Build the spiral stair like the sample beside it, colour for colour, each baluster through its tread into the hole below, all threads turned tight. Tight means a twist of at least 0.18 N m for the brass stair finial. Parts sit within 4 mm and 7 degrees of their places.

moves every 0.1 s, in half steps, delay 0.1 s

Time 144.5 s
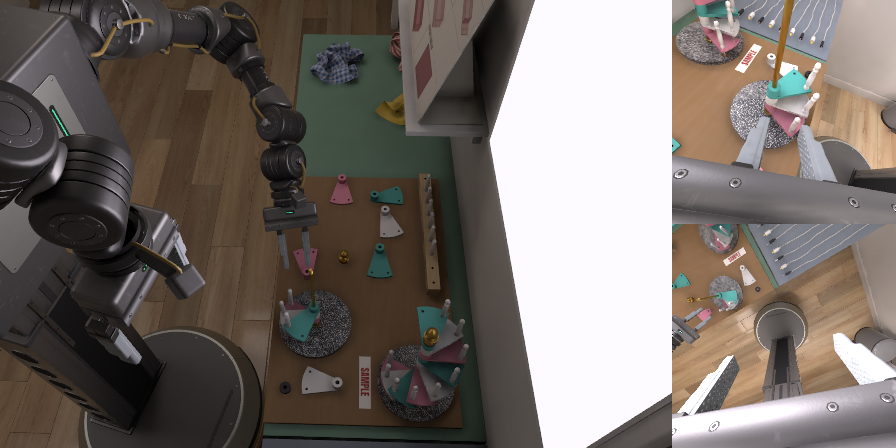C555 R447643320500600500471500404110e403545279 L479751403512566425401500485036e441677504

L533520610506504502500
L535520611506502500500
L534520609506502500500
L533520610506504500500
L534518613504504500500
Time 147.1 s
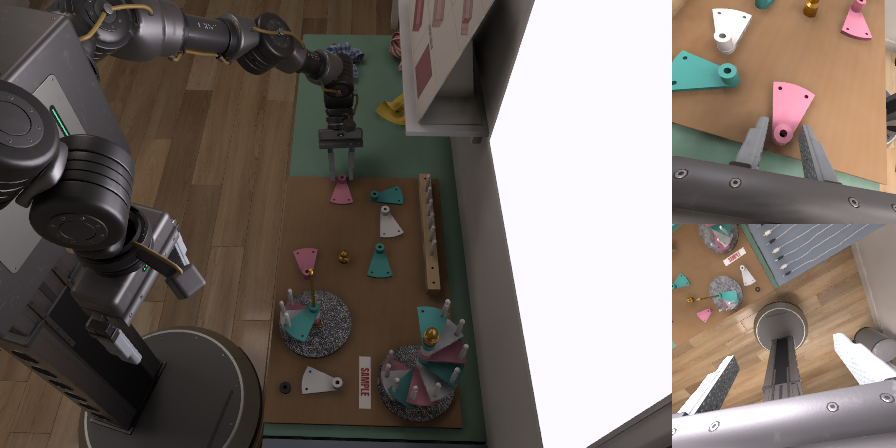C555 R447643320500600500471500404110e403545279 L502777477504574433400500493036e461679487

hold
hold
L500500500500500500464
hold
hold
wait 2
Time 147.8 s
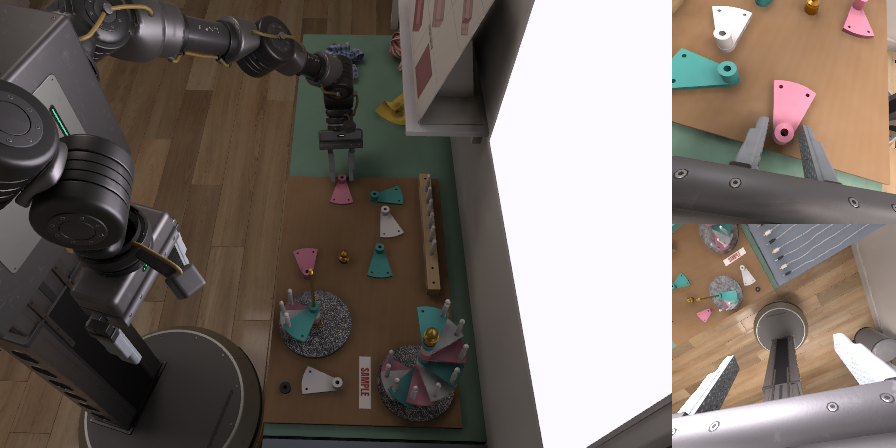C555 R447643320500600500471500404110e403545279 L502778478504574433400500493036e461680486

hold
hold
hold
L500498500
L498490499
L498476499
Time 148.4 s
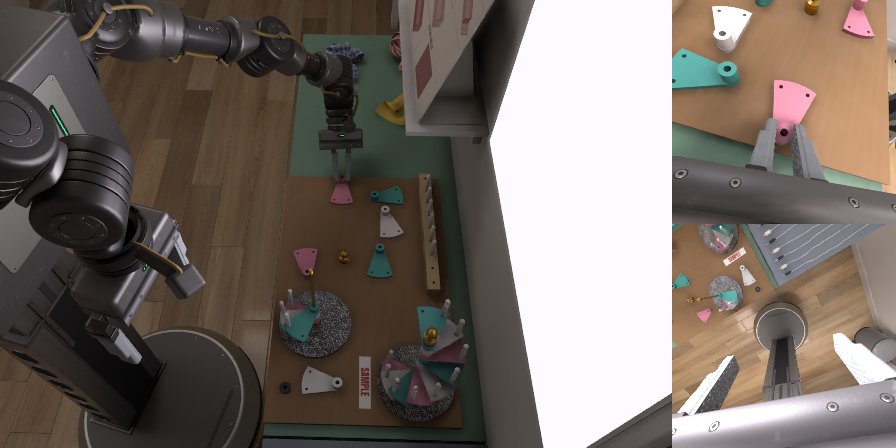C555 R447643320500600500471500404110e403545279 L502777477504574433400500493018e460679488

L500452496500502500500
L499430482500506500500
L497420460500510500500
L497420434500512500500
L495426416500512500500e475454540
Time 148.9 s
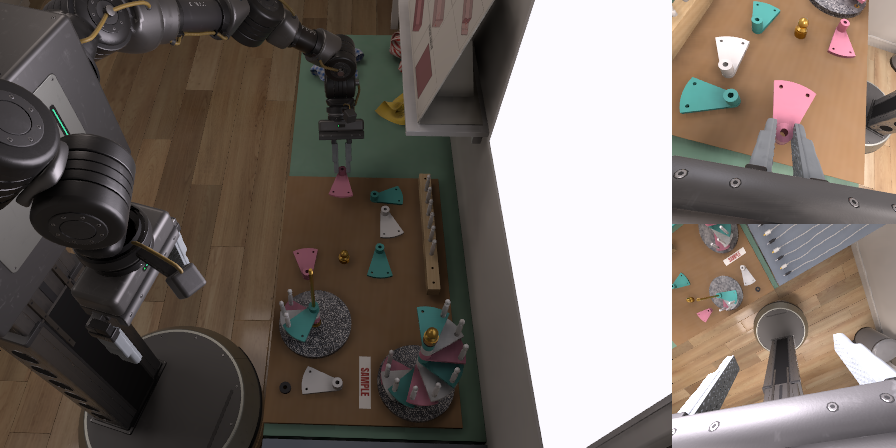C555 R447643320500600500471500404110e403545279 L501762471501575434400500498018e453665504

L496434408497510501500e490464524
L497438402497510501500
L496442403498510499500
L495442405498510499500
L495440405499510502500
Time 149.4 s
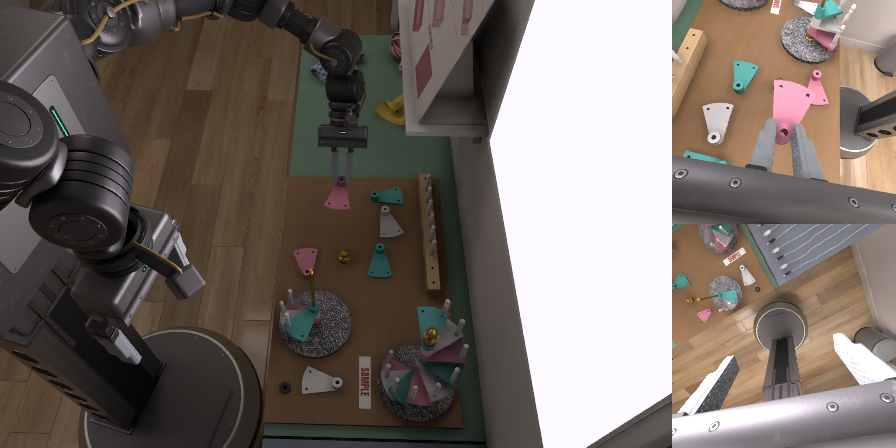C555 R447643320500600500471500404110e403545279 L500745446495575434400500508018e452659507

L495440405499510502500
L496440403498510499500
L497442406500510500500
L496440403500510500500
L496440403499510502500
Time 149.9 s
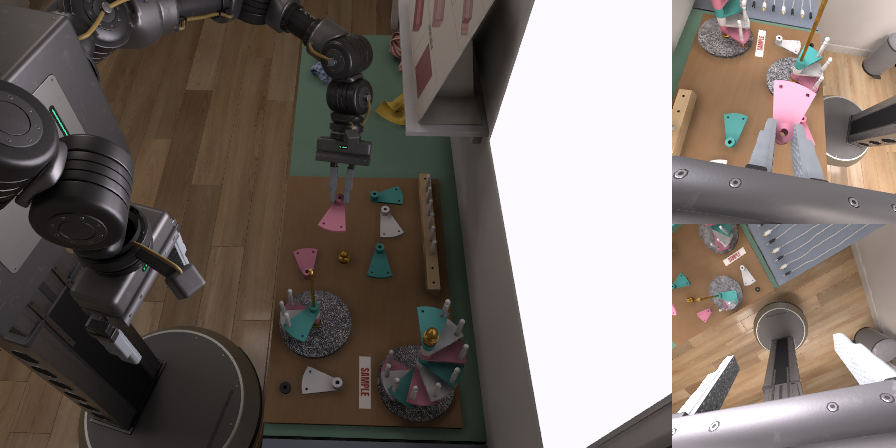C555 R447643320500600500471500404110e403545279 L499728420489575434401500517018e460660501

L493442405499510502500
L492444404500512500500
L489446405498512499500
L483450404498510499500
L475458408500510500500
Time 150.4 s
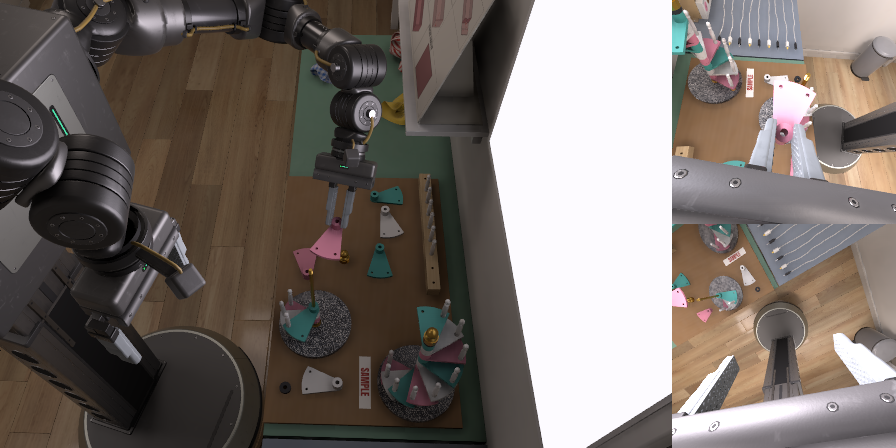C555 R447643320500600500471500404110e403545279 L497713394482574435404500527018e473662486

L465476427499510502500
L460494445499508502500
L457516461500506500500
L463530474500506500500
L476532486
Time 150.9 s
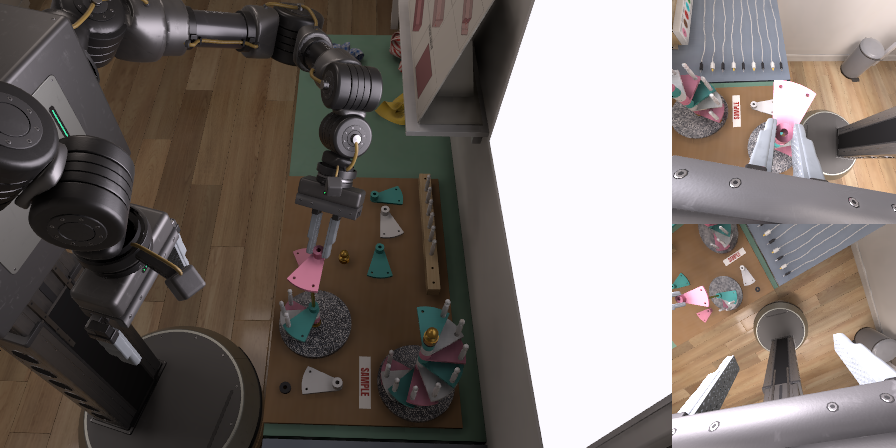C555 R447643320500600500471500404110e403545279 L487711378477574437406500534018e478667475

L491528496500502500500
L498516499
L500506500
hold
hold
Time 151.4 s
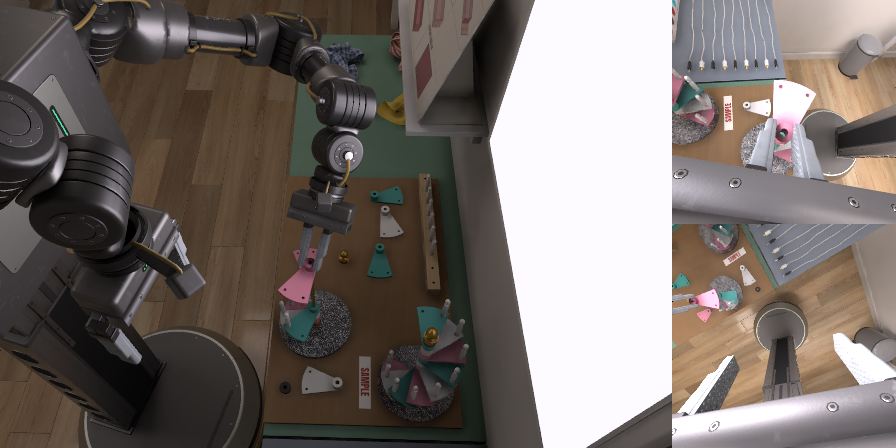C555 R447643320500600500471500404110e403545279 L486716377476574438406500535018e477669475

L500504500
L500508500498500499500
L500510500
L502512501
L500514500
L498516499
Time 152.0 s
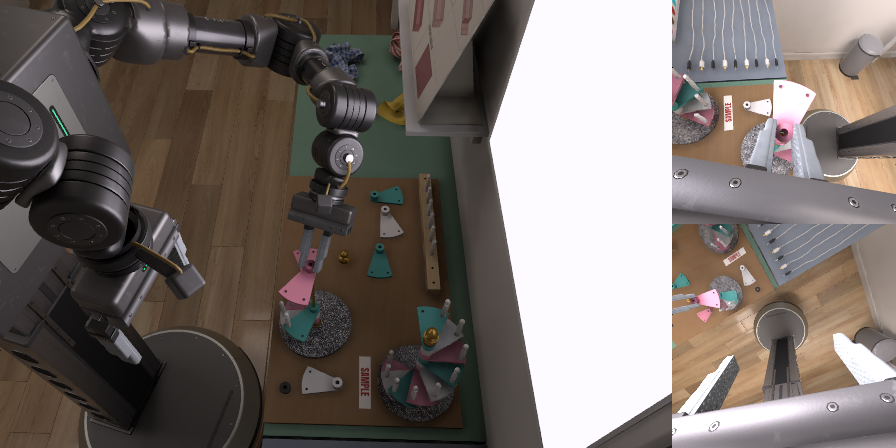C555 R447643320500600500471500404110e403545279 L486719377476574437406500535018e476671475

L500520500500496500500e494504504
L500526500500488500500
L500544500500478500500
L503554499500468500500
L502562501500460500500
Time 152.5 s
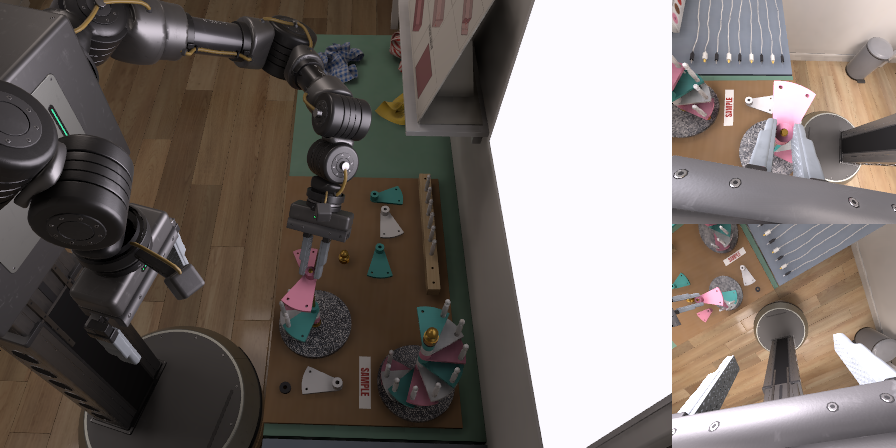C555 R447643320500600500471500404110e403545279 L486727377483574435403500524018e471676478

L502568501500458500500
L502570501500470500500
L502568501501482498500
L500564500
L500560500
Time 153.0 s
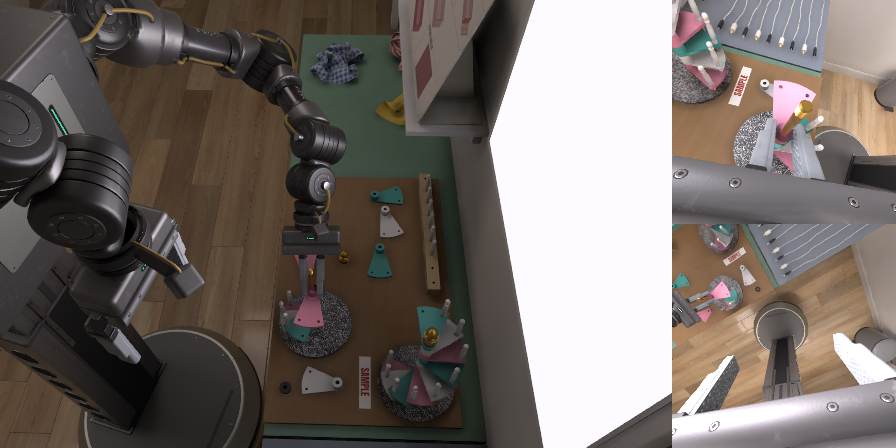C555 R447643320500600500471500404110e403545279 L486745377502574433400500498018e460686480

L500544500
L500526500
L500514500
L500508500
hold
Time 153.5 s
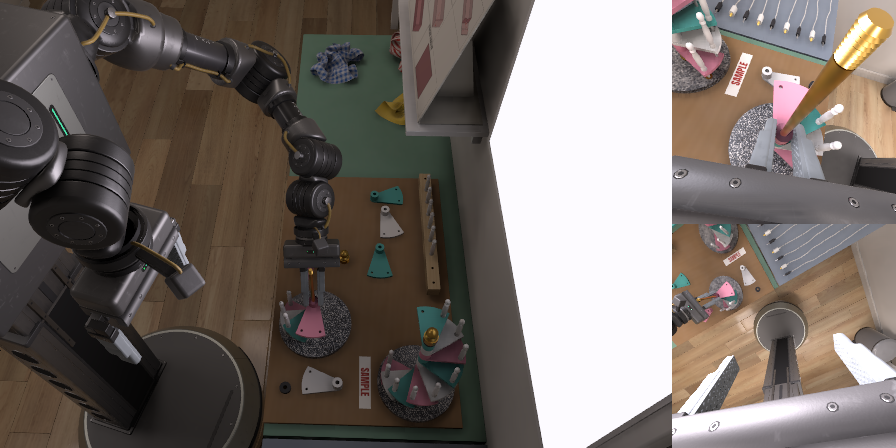C555 R447643320500600500471500404110e403545279 L486754377502574433400500498018e458689478

hold
hold
hold
L500500500500500500514
hold
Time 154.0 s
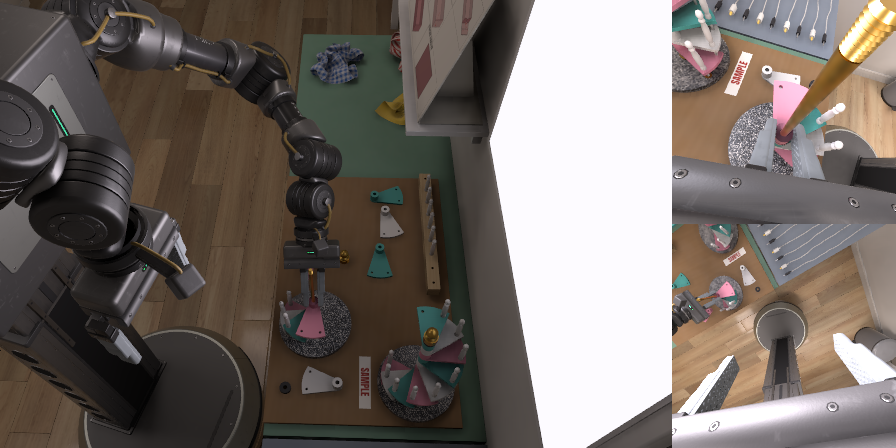C555 R447643320500600500471500404110e403545279 L486754377502574433400500498019e458690478

hold
hold
L498494504
L498488510
L502478522500494500500
